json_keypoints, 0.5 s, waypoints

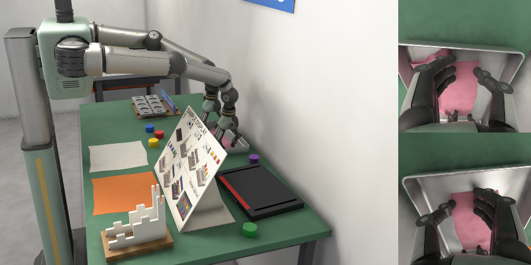R 683 -130 844, 0 0 -100, -100 0 0, 33, tips 0 -26 145, 23 24 147, 0 24 147, -23 24 146. L 674 70 848, 1 0 -100, 100 1 1, 33, tips 0 26 145, 23 -24 147, 0 -24 147, -23 -24 147. Base. Camera 125 -1543 1617, 26 87 -43, 96 -28 1
{"right": {"points": [683.8, -129.4, 963.7, 709.6, -129.9, 843.6, 657.0, -130.1, 843.8], "thumb": [0.0, -26.0, 144.7], "index": [23.0, 24.4, 146.8], "middle": [0.0, 24.4, 146.5], "ring": [-23.0, 24.4, 146.4]}, "left": {"points": [672.8, 70.5, 968.0, 700.0, 70.4, 848.2, 647.4, 70.0, 847.8], "thumb": [0.0, 26.1, 145.0], "index": [23.0, -24.1, 146.9], "middle": [0.0, -24.2, 146.6], "ring": [-23.0, -24.3, 146.9]}, "base": [0.0, 0.0, 0.000]}

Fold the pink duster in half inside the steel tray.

{"right": {"points": [682.9, -128.9, 956.4, 708.9, -129.4, 836.4, 656.3, -129.5, 836.5], "thumb": [0.0, -26.1, 144.7], "index": [23.0, 24.2, 146.7], "middle": [0.0, 24.5, 146.5], "ring": [-23.0, 24.5, 146.4]}, "left": {"points": [672.0, 70.4, 960.5, 699.4, 70.3, 840.7, 646.6, 69.9, 840.3], "thumb": [0.0, 25.8, 144.9], "index": [23.0, -24.2, 146.8], "middle": [0.0, -24.3, 146.6], "ring": [-23.0, -24.4, 146.8]}}
